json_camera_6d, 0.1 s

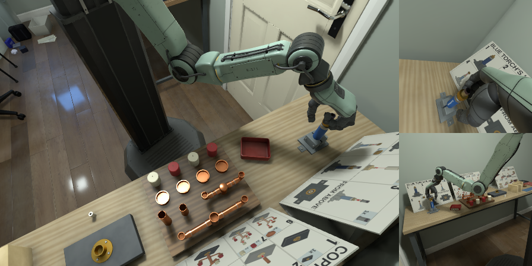R 382 -39 657, 7 55 83, 93 27 -26, 45, tips 19 27 149, 31 96 151, 8 86 150, -13 48 80. Base. Camera 689, -6 -55 -83
{"arm": {"position": [0.382, -0.039, 0.657], "rotation": [0.369, -0.789, 0.491, 0.926, 0.270, -0.263], "gripper": 0.045, "thumb": [0.019, 0.027, 0.149], "index": [0.031, 0.096, 0.151], "middle": [0.008, 0.086, 0.150], "ring": [-0.013, 0.048, 0.080]}, "base": [0.000, 0.000, 0.000]}

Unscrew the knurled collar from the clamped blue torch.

{"arm": {"position": [0.399, -0.052, 0.664], "rotation": [0.363, -0.790, 0.493, 0.930, 0.271, -0.250], "gripper": 0.040, "thumb": [0.019, 0.026, 0.149], "index": [0.030, 0.084, 0.150], "middle": [0.008, 0.086, 0.149], "ring": [-0.013, 0.048, 0.079]}, "base": [0.000, 0.000, 0.000]}
